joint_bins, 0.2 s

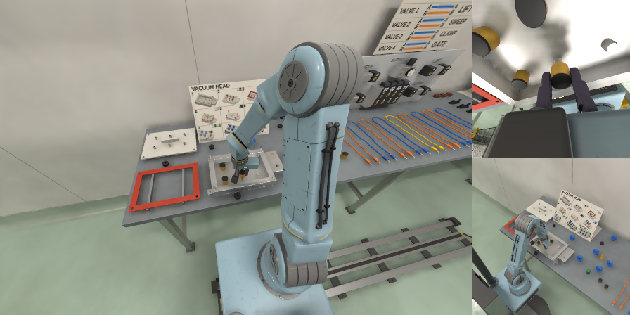R joints 7 21 22 132 -25 33 31, 414 69 58, 0 0 -100, -20 -98 0, 26. Torso joints 500. Base. Camera 17 168 625, 65 -14 -75, -21 -98 0

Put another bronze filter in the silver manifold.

129 131 129 129 125 125 133 60 128 128 128 128
